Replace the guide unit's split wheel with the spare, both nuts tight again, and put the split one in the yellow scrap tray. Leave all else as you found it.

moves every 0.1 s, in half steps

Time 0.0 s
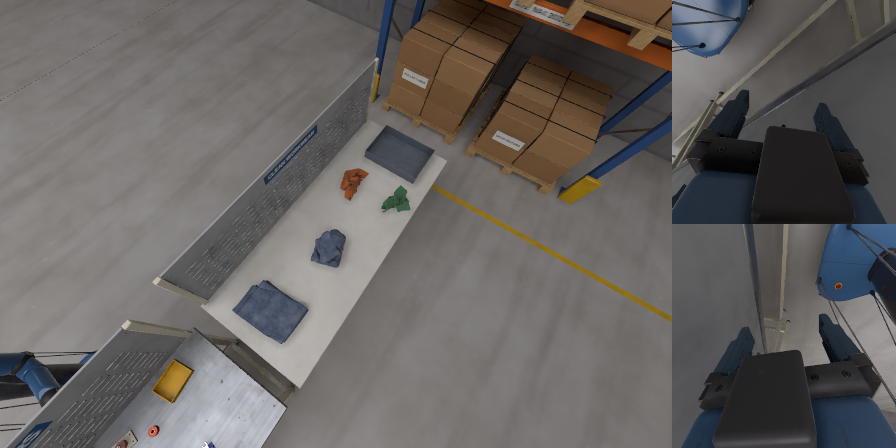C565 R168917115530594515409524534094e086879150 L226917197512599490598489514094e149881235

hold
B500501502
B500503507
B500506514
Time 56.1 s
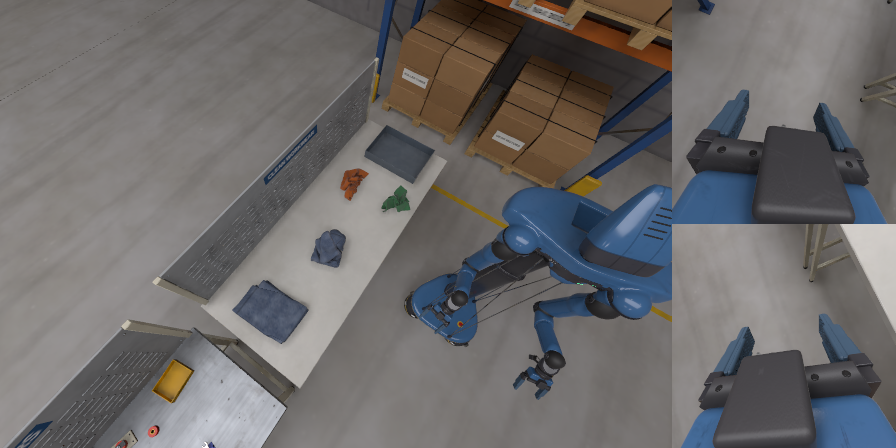C565 R642886283451574454432500573094e715881363 L751886206474574438408500539094e802881302

B515500500
B513500500
B511500500
B509499500
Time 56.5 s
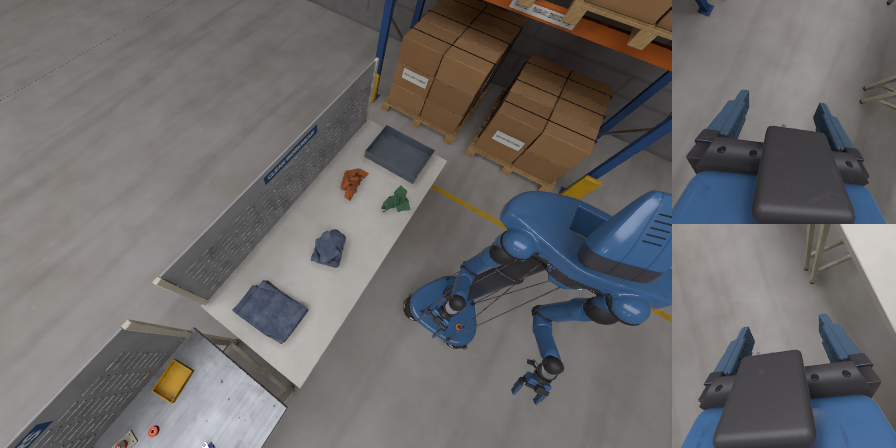C565 R638886278451574454432500573094e711881358 L748886201474574438408500539094e799881298

B506500500
B504500500
hold
B501500500
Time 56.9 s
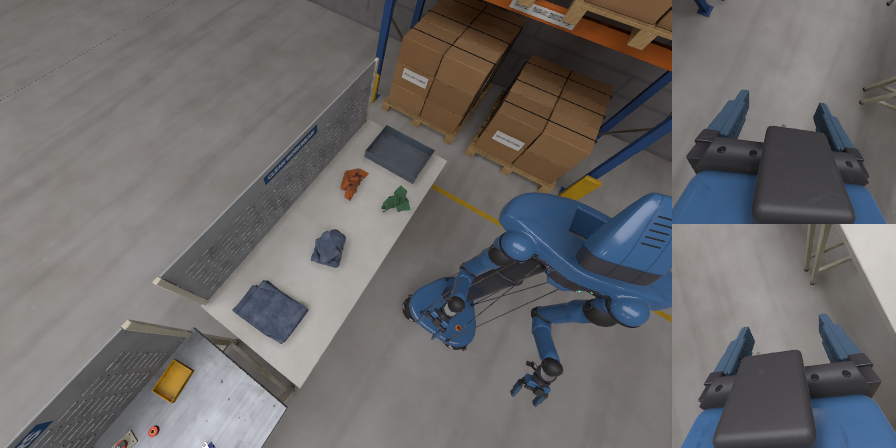C565 R637886276451574454432500573094e710881357 L747886200474574438408500539094e797881296

B502500500
B505500500
B507500500
B509500500
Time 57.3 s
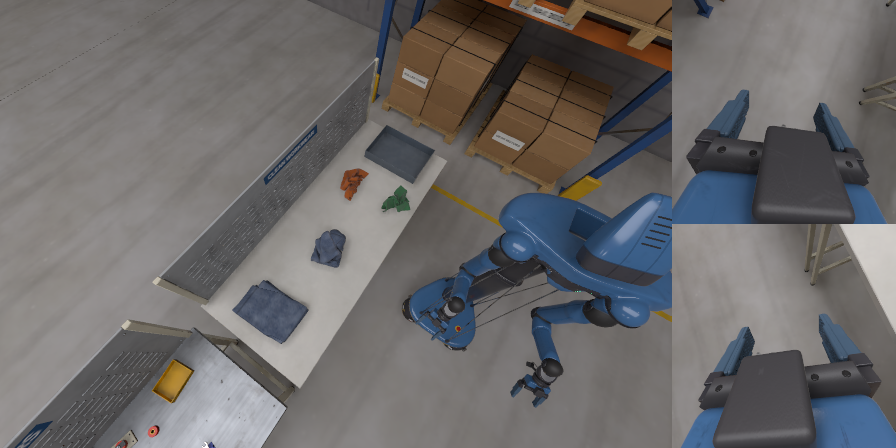C565 R636885275451574454432500573094e709881355 L746885199474574438408500539094e796881294

B511500500
B513500500
B515500500
B517500501
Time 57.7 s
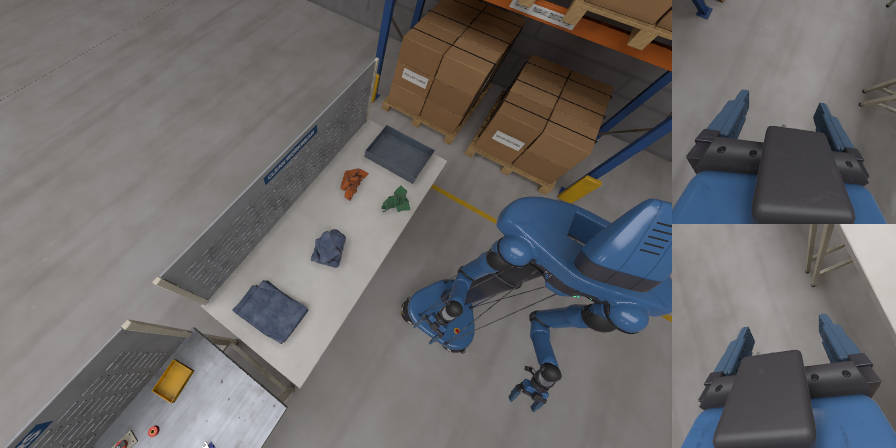C565 R633885270451574454432500573094e706881351 L742885194474574438408500539094e793881290

B519500501
B521499500
B523499500
B525500500
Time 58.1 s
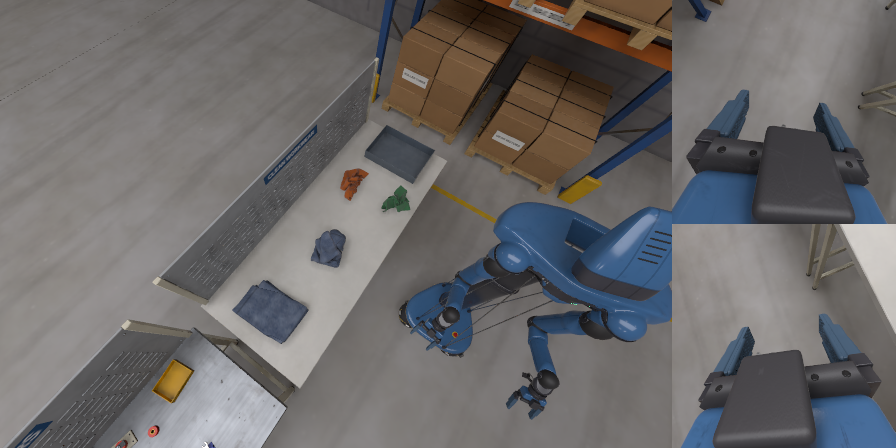C565 R627885262451574454432500573094e700881343 L737885186474574438408500539094e787881282

B527500500
B529500501
B530500501
B531500500
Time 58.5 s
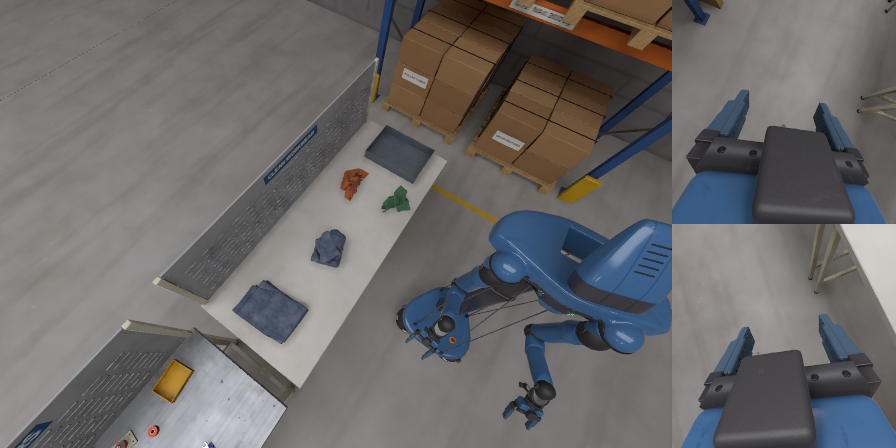C565 R620885252451574454432500573094e693881332 L730885176474574438408500539094e780881272

B533500500
B535500501
B536499501
B537499500
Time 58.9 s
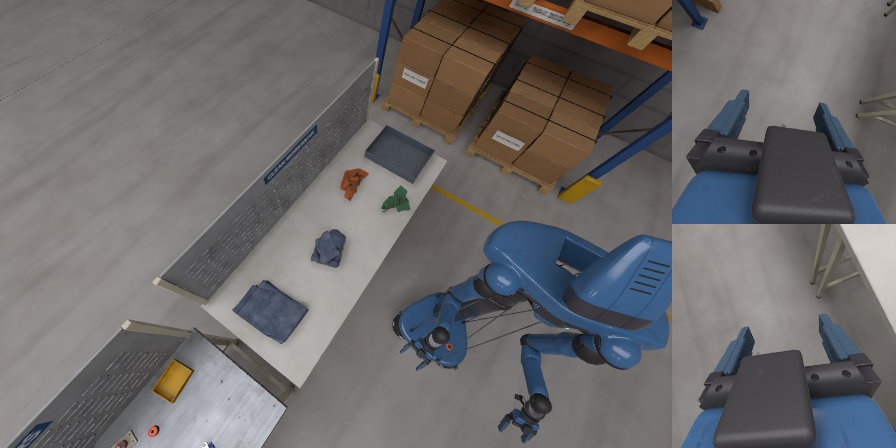C565 R611885239451574454432500573094e684881320 L721885163474574438408500539094e771881259

B538500500
B539500501
B540500501
B541500500
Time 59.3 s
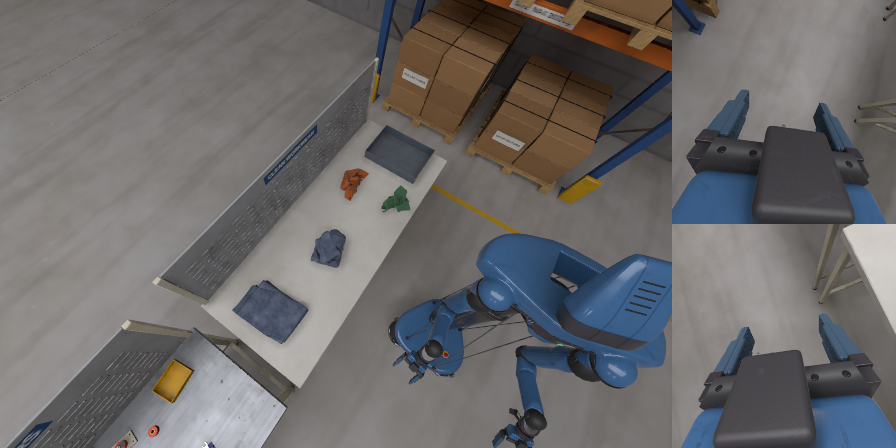C565 R601886224452574454431500573094e674881305 L712885149474574438408500538094e761881245

B541500500
B542499501
B543499501
B543500501
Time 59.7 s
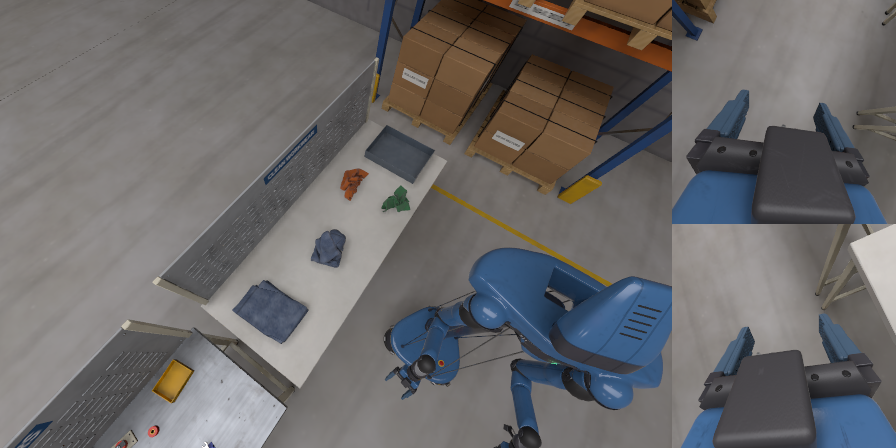C565 R591885209452574454431500573094e663881290 L701886133474574438408500538094e751881230

B543500501
B543500500
B543500500
B543500501
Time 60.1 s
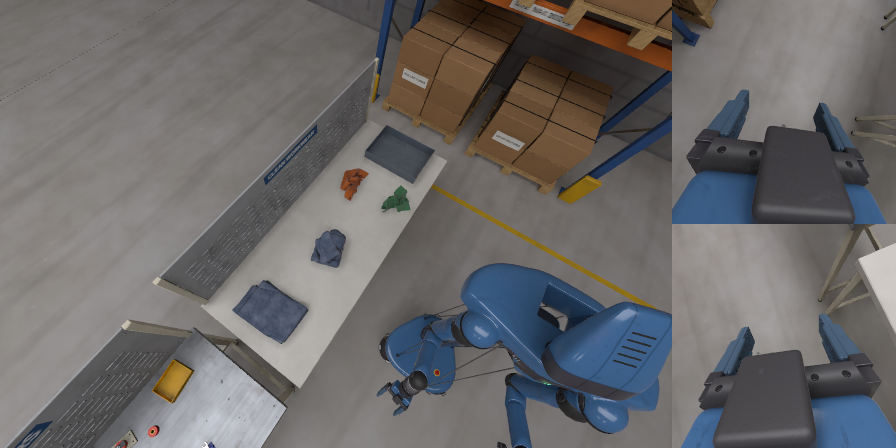C565 R580886192452574454431500573094e652881274 L690886117474574438408500538094e740881214

B543499501
B543499500
B542500500
B541500501
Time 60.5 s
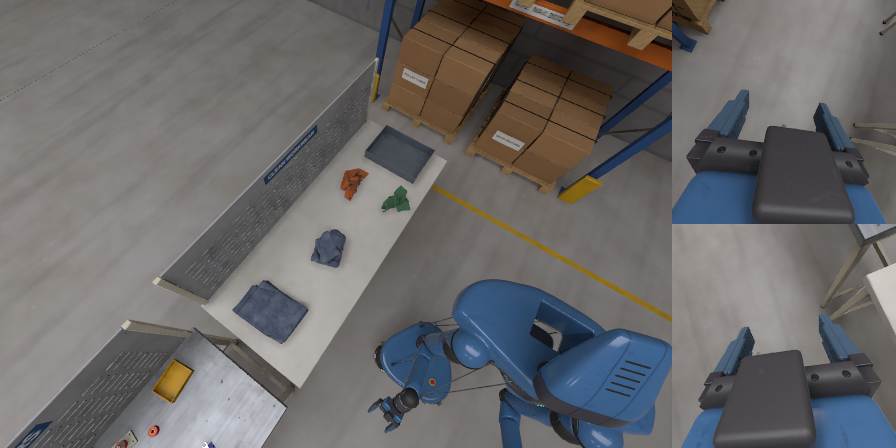C565 R569886177452574454431500572094e641881258 L679886101475574438408500538094e729881198

B541500501
B540500501
B539500501
B539499500
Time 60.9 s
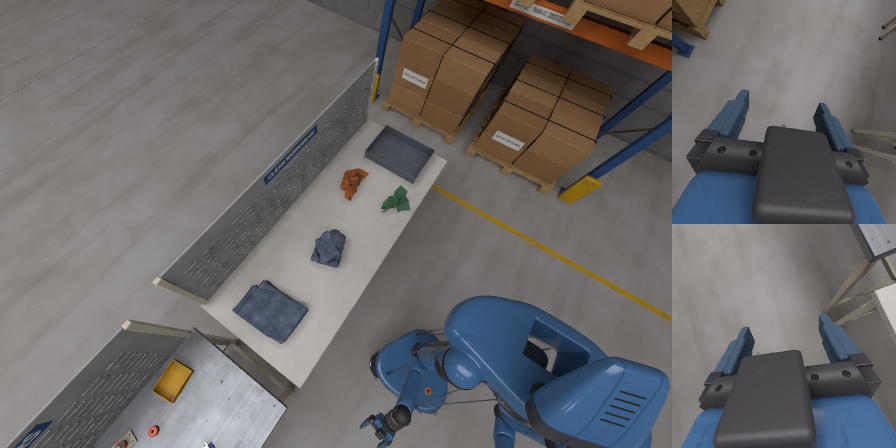C565 R559886161452574454431500572094e630881243 L670886086475574438407500538094e719881183

B538499500
B536500501
B535500501
B534500500
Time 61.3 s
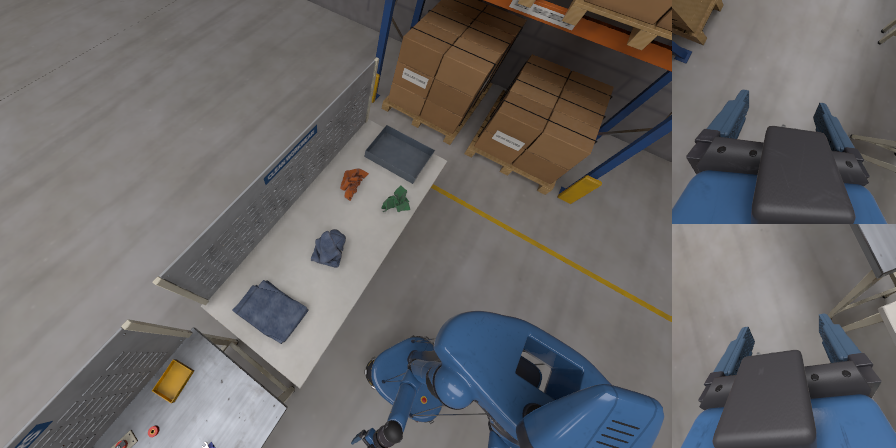C565 R549886148452575454431500572094e621881229 L660886073475574438407500538094e709881170

B532500500
B530500500
B529499501
B528499501
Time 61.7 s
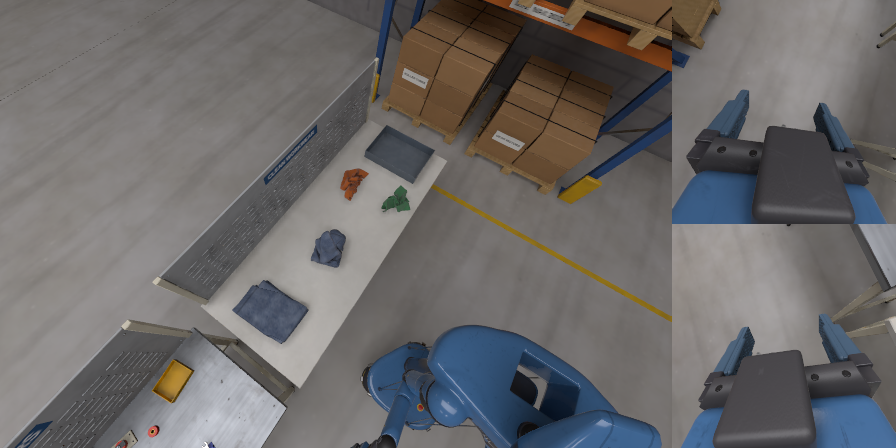C565 R542886136452574454431500572094e613881218 L653886061475574438407500538094e701881158

B526500500
B524500500
B522500500
B520500500
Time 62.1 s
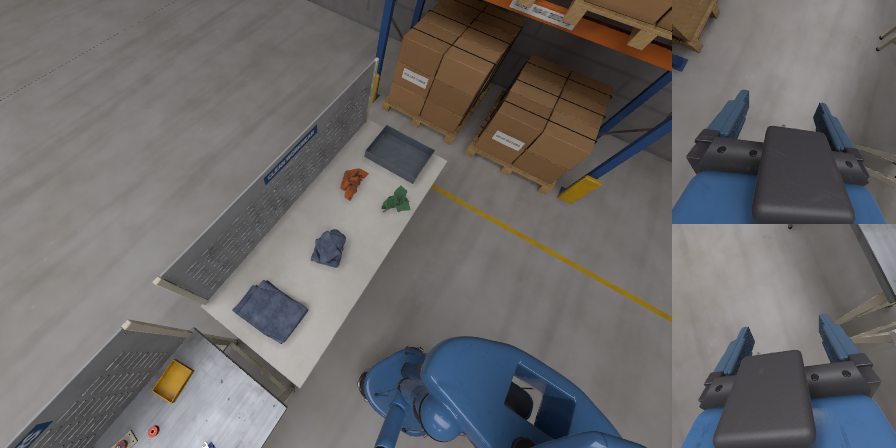C565 R535886127452575454431500572094e607881209 L646886052475574438407500537094e695881150

B518500500
B516500501
B514500501
B512500500
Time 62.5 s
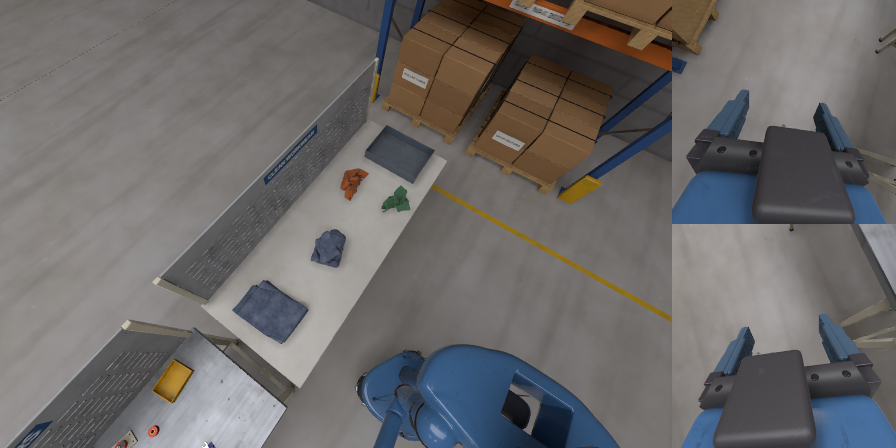C565 R531886121452574453431500572094e603881203 L642886046475574438407500537094e691881143

B510500500
B508500500
B505500500
B503500500
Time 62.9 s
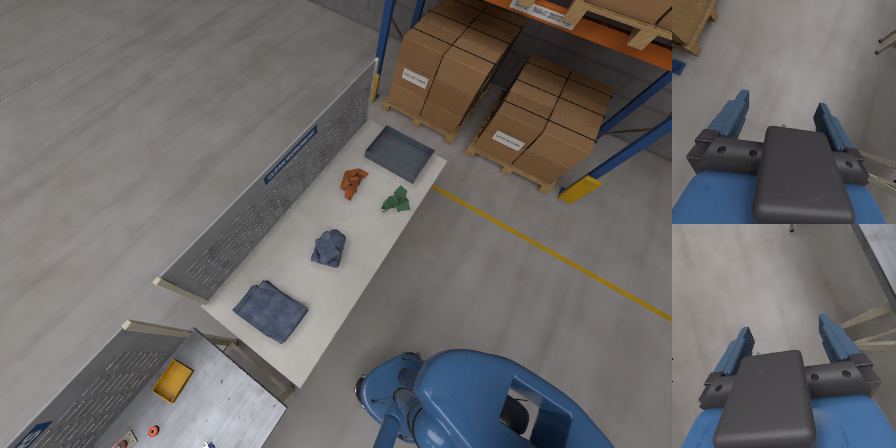C565 R529886117452575454431500572094e601881200 L640886043475574438407500537094e689881140

hold
B502500499
B504500497
B507500494
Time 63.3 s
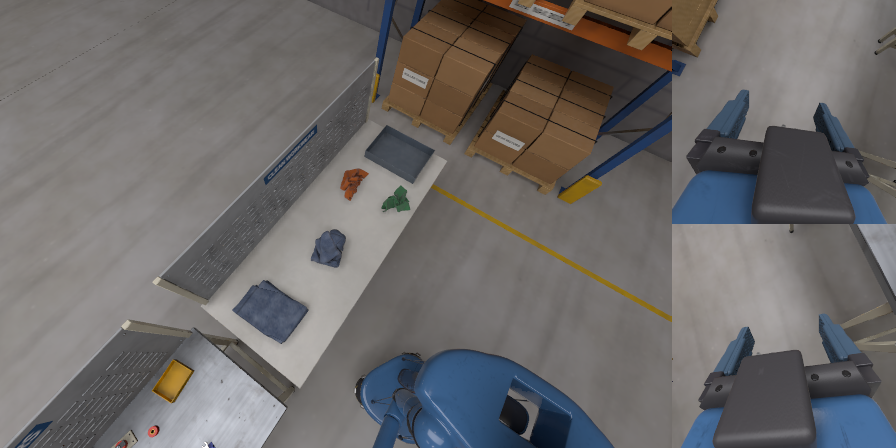C565 R529885118452574454431500572094e600881199 L640885043475574438407500538094e688881139

B510501492
B513501491
B515501489
B517501486
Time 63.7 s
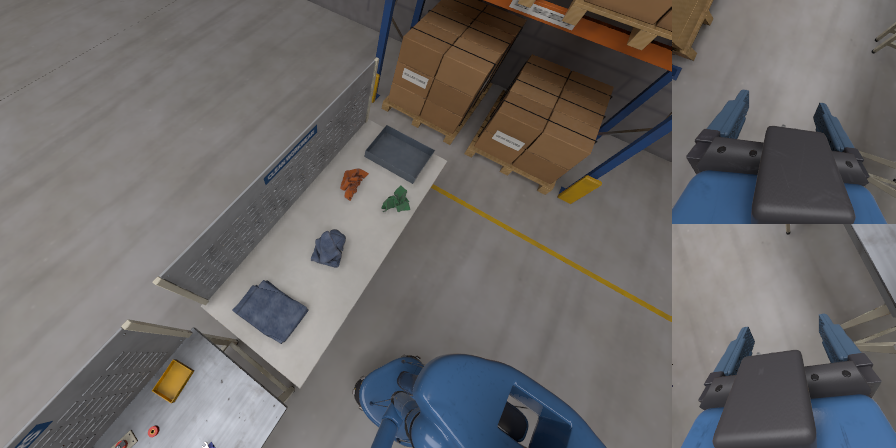C565 R524886116451574455433500574094e598881196 L633886038473574439409500540094e685881134

B520502484
B522502483
B524501481
B527501479
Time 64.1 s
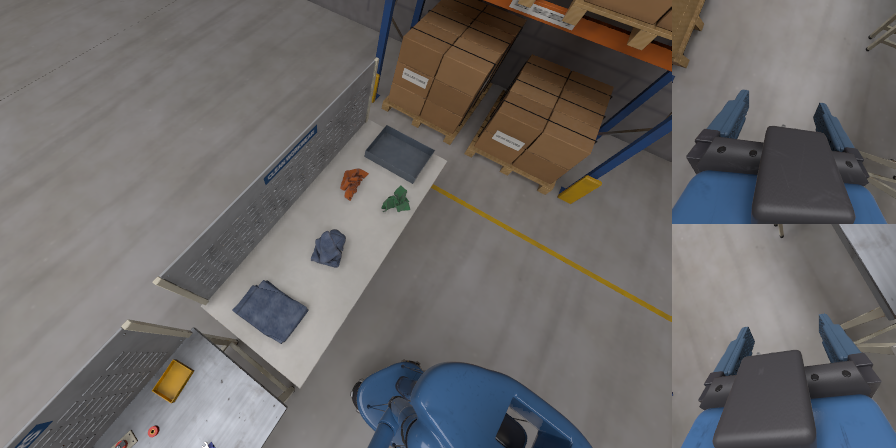C565 R516885115448574458437500578094e594881190 L620885031470574440411500545094e677881124

B530502477
B531502476
B533502475
B534502473
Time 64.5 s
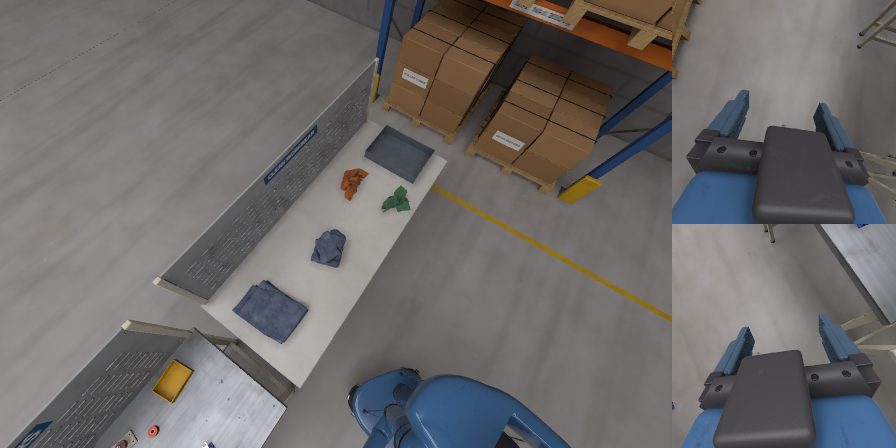C565 R504886113445574462443500582094e588881182 L602886022465574443414500552094e666881110

B536502472
B537502471
B539502470
B540502469
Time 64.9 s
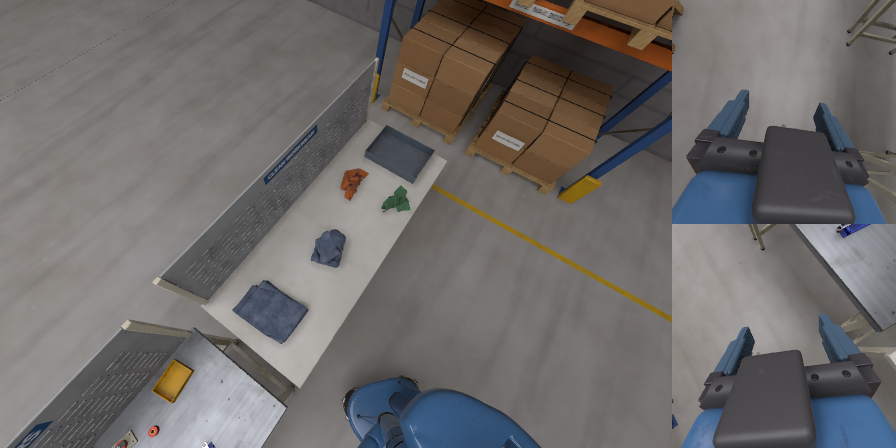C565 R490885113442574467451500587094e580881174 L579885013460574446419500559094e651881095

B541502468
B541502467
B542502467
B543503467
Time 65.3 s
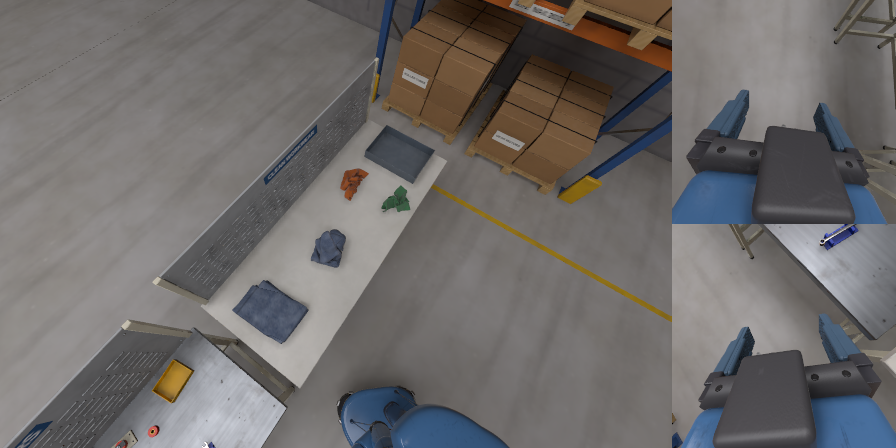C565 R474886113439574473460500592094e570881165 L553886005455574450426500567094e632881079

B543503467
B542502467
B542502467
B543502467
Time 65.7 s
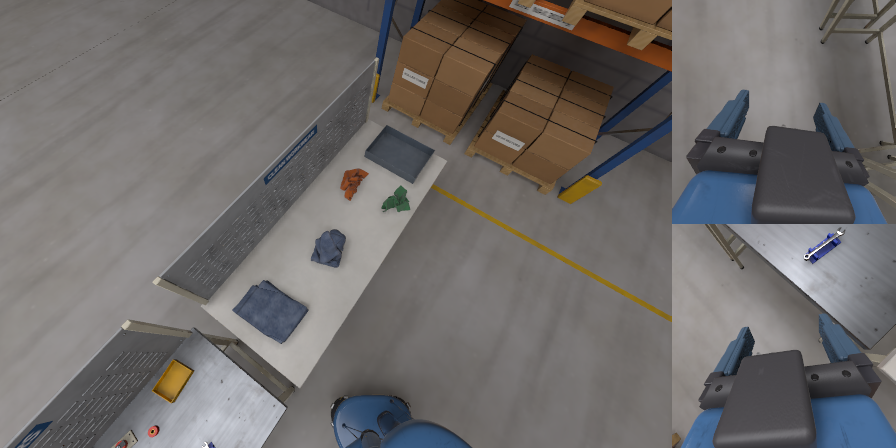C565 R458886115436574480470500595094e559881158 L525886000450574455433500575094e612881065

B542502467
B541502468
B540502469
B540502469
